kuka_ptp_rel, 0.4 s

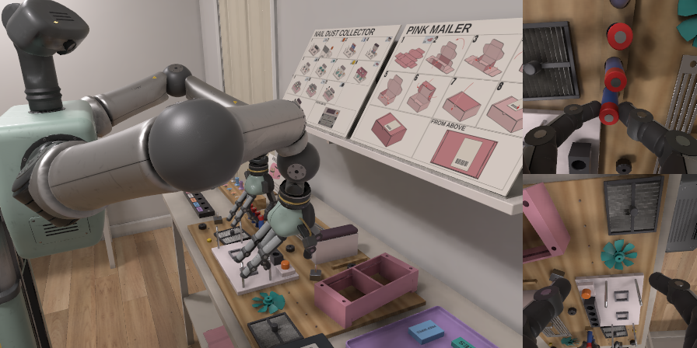R joints 129 60 -125 119 -68 23 -31, 464 -265 174, 1 25 -97, -100 1 -1, 76, tips 0 -48 145, 23 103 129, 0 46 146, -23 100 131. L joints 110 23 -124 92 -63 17 -23, 571 148 73, 0 1 -100, 100 -1 0, 12, tips 0 15 145, 23 -97 134, 0 -15 146, -23 -97 134. Torso joints 663. Base. Camera 145 -936 614, 35 88 -32, 92 -39 -4

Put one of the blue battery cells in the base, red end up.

R: PTP_REL {A1 0.07, A2 -0.05, A3 0.04, A4 -0.06, A5 -0.06, A6 0.11, A7 0.00}
R: GRIP(75.8)
L: PTP_REL {A1 4.59, A2 -0.14, A3 0.24, A4 1.10, A5 -1.68, A6 3.80, A7 0.58}
L: GRIP(0.1)
L: SET_index({index_x 0.0, index_y 6.3, index_z 4.5})
L: SET_ring({ring_x 0.0, ring_y 5.8, ring_z 4.9})
SET_torso({t1 -1.0})
